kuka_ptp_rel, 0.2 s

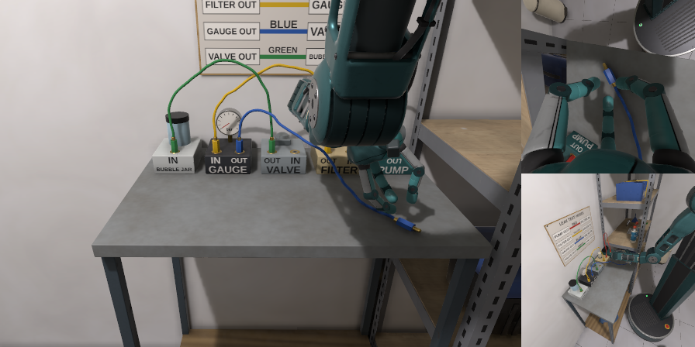R joints 40 13 70 -65 -112 -74, 199 -308 55, -46 -20 -87, 79 35 -50, 29, tips 0 -23 153, 19 11 153, -20 11 153. Torso joints 834. Base. Camera -38 253 384, 66 -61 -45, -68 -73 0

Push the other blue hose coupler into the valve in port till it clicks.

PTP_REL {A1 2.27, A2 2.96, A3 -7.92, A4 2.61, A5 -0.14, A6 6.04}
GRIP(28.8)
